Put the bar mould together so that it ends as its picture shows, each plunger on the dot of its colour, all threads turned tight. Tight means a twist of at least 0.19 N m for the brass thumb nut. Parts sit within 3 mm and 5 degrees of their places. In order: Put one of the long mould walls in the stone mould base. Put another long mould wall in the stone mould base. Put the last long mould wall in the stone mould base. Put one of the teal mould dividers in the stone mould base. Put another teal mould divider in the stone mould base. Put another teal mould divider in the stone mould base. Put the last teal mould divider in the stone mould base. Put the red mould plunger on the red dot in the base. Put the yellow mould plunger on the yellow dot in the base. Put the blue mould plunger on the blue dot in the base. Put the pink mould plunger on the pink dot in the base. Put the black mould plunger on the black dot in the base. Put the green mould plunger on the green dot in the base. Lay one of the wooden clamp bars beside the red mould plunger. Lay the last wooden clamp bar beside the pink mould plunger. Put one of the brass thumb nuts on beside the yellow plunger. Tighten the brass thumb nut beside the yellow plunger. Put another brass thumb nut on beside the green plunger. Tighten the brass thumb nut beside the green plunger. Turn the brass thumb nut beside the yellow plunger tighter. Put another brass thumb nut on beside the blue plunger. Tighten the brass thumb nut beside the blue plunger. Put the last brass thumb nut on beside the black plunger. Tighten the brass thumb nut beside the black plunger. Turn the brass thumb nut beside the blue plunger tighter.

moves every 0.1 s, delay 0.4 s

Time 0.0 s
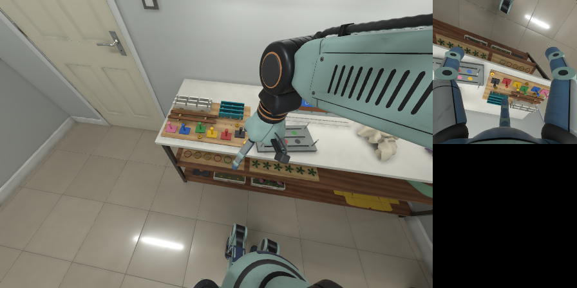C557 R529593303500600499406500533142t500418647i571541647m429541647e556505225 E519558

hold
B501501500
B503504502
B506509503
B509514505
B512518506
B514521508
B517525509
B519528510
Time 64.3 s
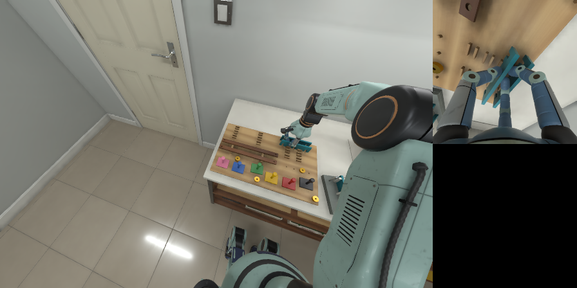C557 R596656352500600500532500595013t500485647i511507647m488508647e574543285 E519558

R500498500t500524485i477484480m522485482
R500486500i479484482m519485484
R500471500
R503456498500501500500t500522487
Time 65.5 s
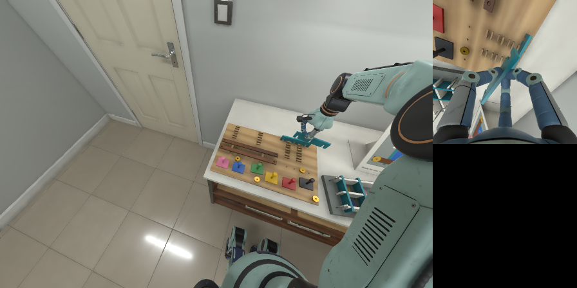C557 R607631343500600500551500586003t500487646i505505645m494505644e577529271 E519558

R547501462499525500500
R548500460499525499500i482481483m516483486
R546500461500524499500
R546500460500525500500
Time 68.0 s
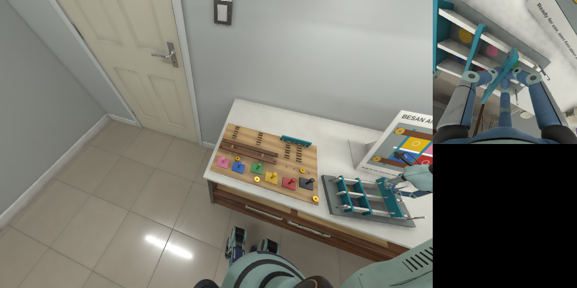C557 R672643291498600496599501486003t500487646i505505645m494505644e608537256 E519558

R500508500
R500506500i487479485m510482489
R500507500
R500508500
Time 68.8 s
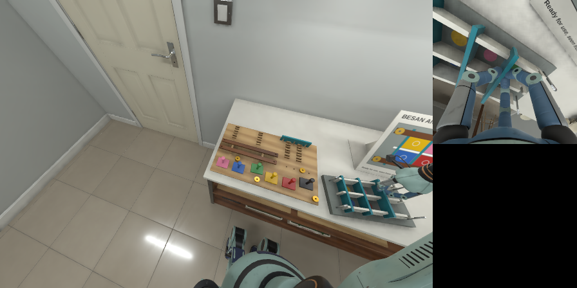C557 R672651291498600496599502486003t500487646i506504645m494504644e610541258 E519558

hold
R500500500t501520488i487487490m509489493
Rt500507497i497494497m502495498
Rt500499500i501500500m499500500
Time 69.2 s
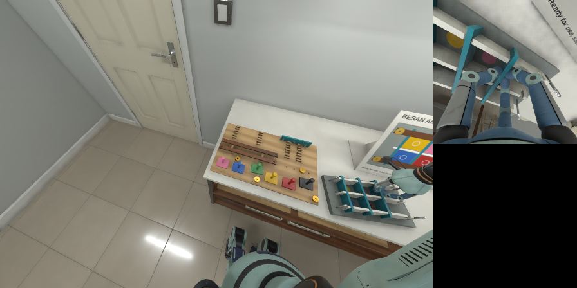C557 R672653291498600496599502486003t500487646i506504645m494504644e611542258 E519558

Rt500497500i503501500m497501500
Rt500496500i504502500m496502500
hold
Ri503501500
Rt500501499i503501500
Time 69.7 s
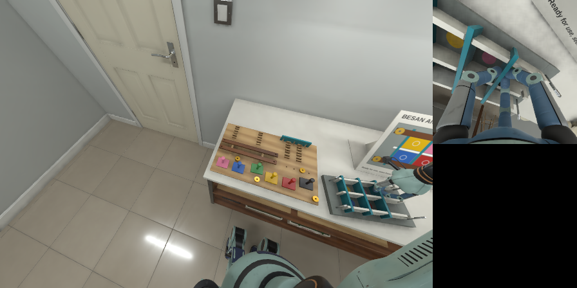C557 R672653291498600496599502486006t500484647i507505645m493505645e611542258 E519558

Ri504501501
Ri504501501
hold
Ri504501501
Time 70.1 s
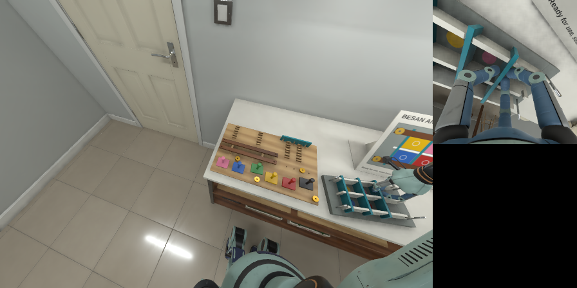C557 R672653291498600496599502486012t500482646i509507644m489507645e611542258 E519558

hold
R500500500i504501502
R500497500i505501502
R500485501
R497472504499498500500
R485464514500492501500t500499501i502501501m497502501
R472465527501485501500i502501501m496502501
R461478537501479501500i502501501m496502502
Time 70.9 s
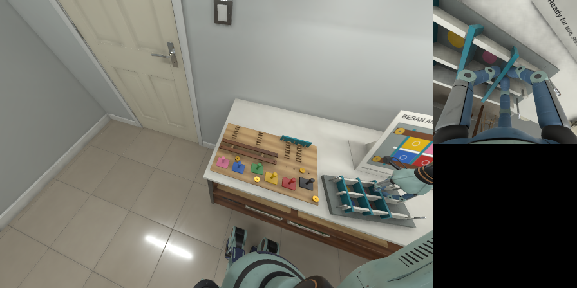C557 R672650291498600496599501486014t500482646i513508645m489507645e610540258 E519558

R456493543501476501500m497501501
R453500546501475501500i501501500
R454500546501475500500
R453500545501474500500
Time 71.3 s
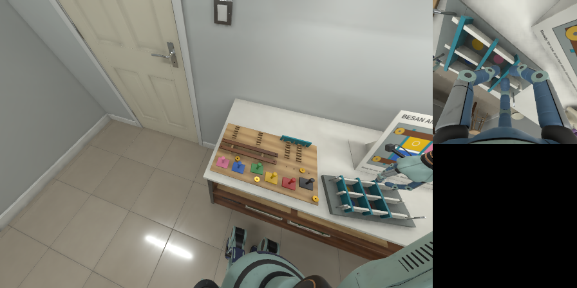C557 R661637301498600497600502506019t500481647i515509646m486509646e601533259 E519558

R452500546501474501500m499500500
R453500546501475501500
R453500546502474501500
R453500545502474501500
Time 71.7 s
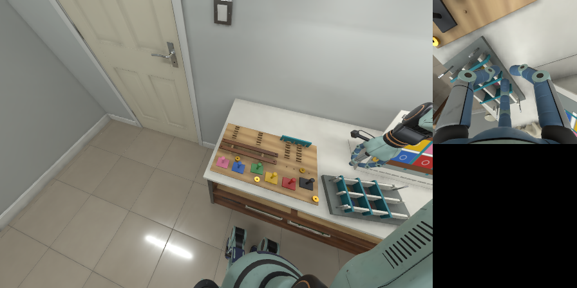C557 R640637321499600497590502544021t500481647i516509646m484509646e591532266 E519558

R453501545501475500500
R453502545501475500500
R455505544501475500500
R465516534501481500500
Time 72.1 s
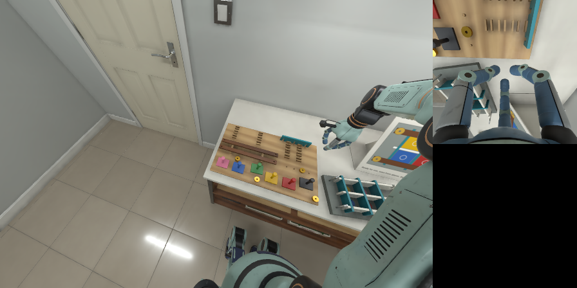C557 R620637340499600498567501575022t500481647i516509646m484509647e583534274 E519558

R477526522501488500500
R489526510501494501500
R497519503
R501510500501500500500
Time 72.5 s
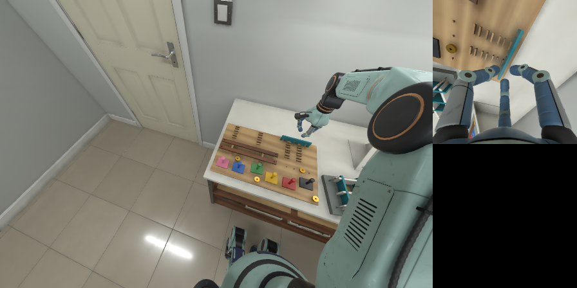C557 R601640357501600499537501593022t500481647i516509646m483509647e576541284 E519558

R501503500
hold
hold
hold
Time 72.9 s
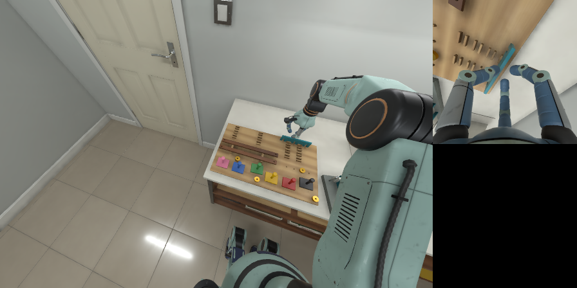C557 R598649360500600500532500595022t500481647i516509646m483509647e575546287 E519558

R500508499
R500516499500499500500
R500518500
R500515500
R500508500
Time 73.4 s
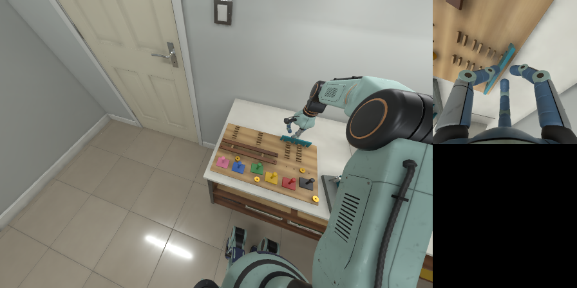C557 R598649360500600500532500595022t500481647i516509646m483509647e575546287 E519558

hold
R500500500
hold
Rt500505500i496498500m504498500
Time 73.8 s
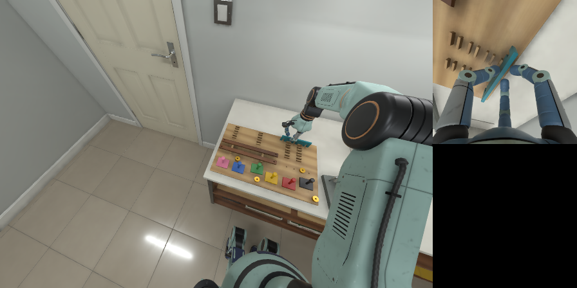C557 R598656360500600500532500595022t500481647i516509646m483509647e576549289 E519558

hold
Rt500505500i496498500m504498500
Rt500503500i496497500m505498500
Rt500500499i496497500m502499500
Ri495497500m500500499
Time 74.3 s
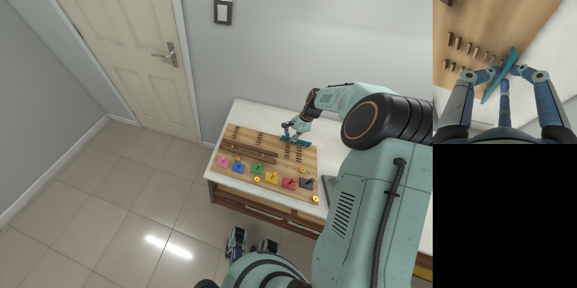C557 R598656360500600500532500595016t500485647i514508647m486508647e576549289 E519558

Rt500500499i495496499
Ri494496499m499500500
Ri494496499
Rt500506498i493495496m505496498
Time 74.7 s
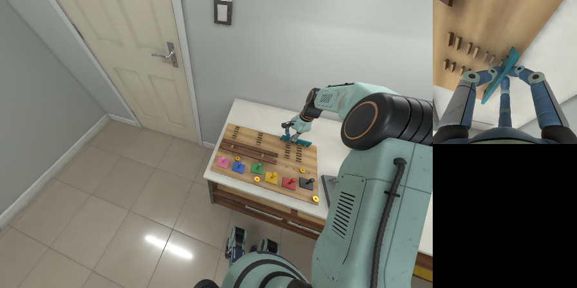C557 R598656360500600500532500595012t500485647i510507647m488507647e576549289 E519558

Rt500515493i484489488m517490490
Rt500522487i476484478m525486481
R500497500t500523486i475483477m523486482
R500485500m523486482
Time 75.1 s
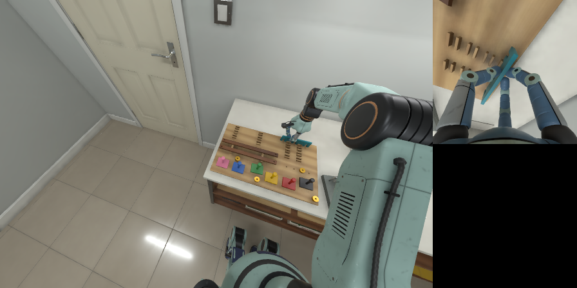C557 R598656360500600500532500595009t500484647i506505647m488507646e576549289 E519558

R501470500
R504454497500498500500i476483479
R509446491500495500500
R522456477500487500500
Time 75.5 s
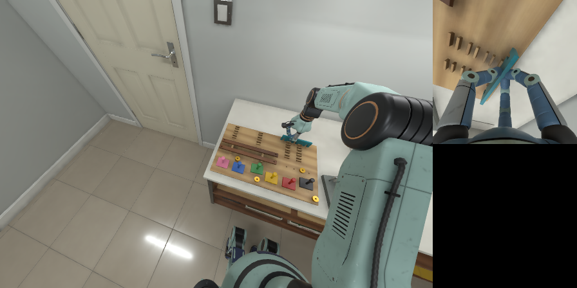C557 R598653360500600500532500595002t500487646i504505645m493505644e575547288 E519558

R535475463499479500500
R543489456499475500500
R546496453499473500500
R546499453499473500500
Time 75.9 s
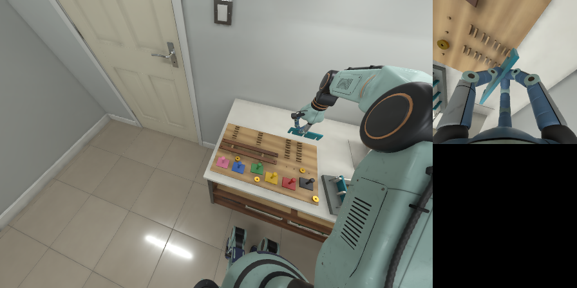C557 R603634355500600501522499598002t500487646i504505645m493505644e576537280 E519558

R546500453499473499500
R547500452499472499500
R547500452499472499500
R546500453499473499500
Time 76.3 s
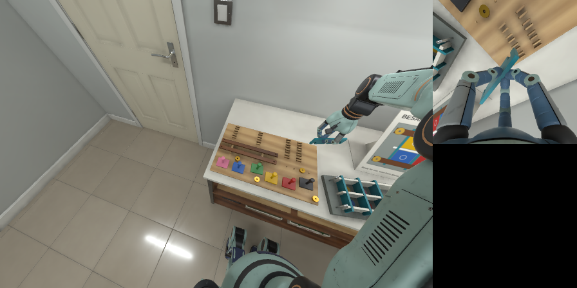C557 R622631336499600501484499599002t500487646i504505645m493505644e582530270 E519558

R546500452499472499500
R546500452499472500500
R546500452499472500500
R546500453499473499500
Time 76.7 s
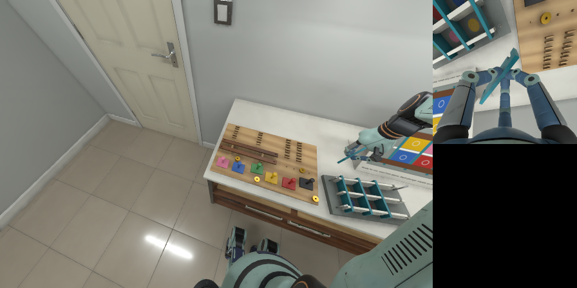C557 R643631316500600501446499584002t500487646i504505645m493505644e589527261 E519558

R546500452499473499500
R546501453499472499500
R544504454499473499500
R535514464500479499500
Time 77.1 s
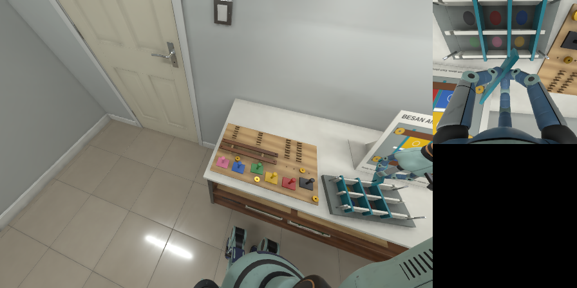C557 R663631296499600500417499555002t500487646i504505645m493505644e598528254 E519558

R524524476500486499500t500523486i477483479
R512525488499492499500
R503519496
R499510500
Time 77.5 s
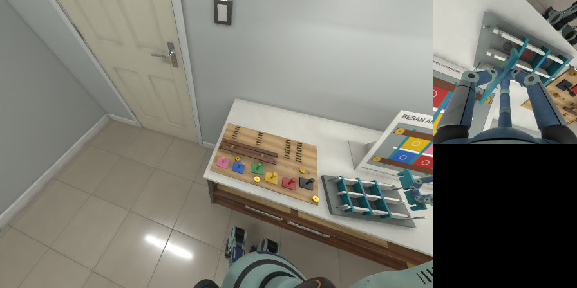C557 R681633277499600500402499521002t500487646i504505645m493504644e609533248 E519558

hold
hold
hold
hold
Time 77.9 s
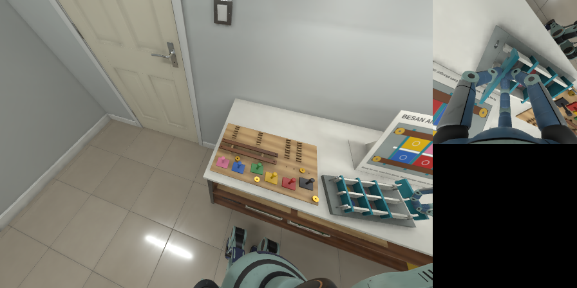C557 R684642274500600500401500514002t500487646i504505645m493505644e613537248 E519558

R500502500501499499500
R500504499502498498500
R499504498502498498500
R498505499i478482480
R499507500501499499500
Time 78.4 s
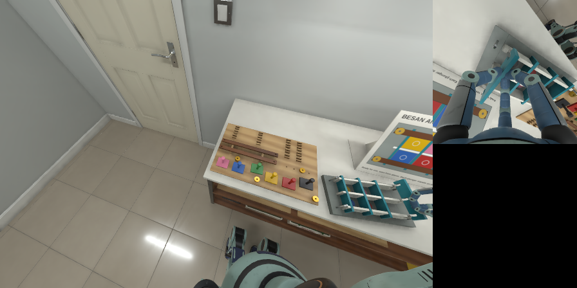C557 R684642274501600500401501514002t500487646i504505645m493505644e613537248 E519558

R500510500
R500511500
R500510500
R500508500
